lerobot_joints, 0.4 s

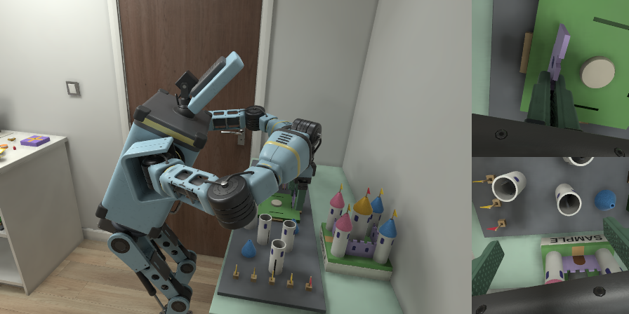R joints 126 53 -78 101 102 -109 52, 479 -291 1112, -1 1 -100, 1 100 1, 110. L joints 123 5 -104 70 -77 81 -37, 554 -5 954, 0 0 -100, -99 17 0, 3. Torso joints 427. Base. Camera 258 -1063 1570, 4 92 -40, 100 -2 5
{"right_j1.pos": 126.5, "right_j2.pos": 52.6, "right_j3.pos": -78.4, "right_j4.pos": 101.1, "right_j5.pos": 102.5, "right_j6.pos": -109.0, "right_j7.pos": 52.1, "right_grip.pos": 100, "left_j1.pos": 122.9, "left_j2.pos": 5.0, "left_j3.pos": -103.5, "left_j4.pos": 69.7, "left_j5.pos": -77.4, "left_j6.pos": 81.3, "left_j7.pos": -37.2, "left_grip.pos": 3, "t1.pos": 427.0, "forward.pos": 0.0, "left.pos": 0.0, "turn_left.pos": 0.0}

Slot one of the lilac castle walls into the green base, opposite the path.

{"right_j1.pos": 126.5, "right_j2.pos": 52.6, "right_j3.pos": -78.4, "right_j4.pos": 101.1, "right_j5.pos": 102.5, "right_j6.pos": -109.0, "right_j7.pos": 52.1, "right_grip.pos": 100, "left_j1.pos": 122.4, "left_j2.pos": 5.3, "left_j3.pos": -104.1, "left_j4.pos": 70.9, "left_j5.pos": -78.4, "left_j6.pos": 80.1, "left_j7.pos": -36.2, "left_grip.pos": 0, "t1.pos": 427.0, "forward.pos": 0.0, "left.pos": 0.0, "turn_left.pos": 0.0}
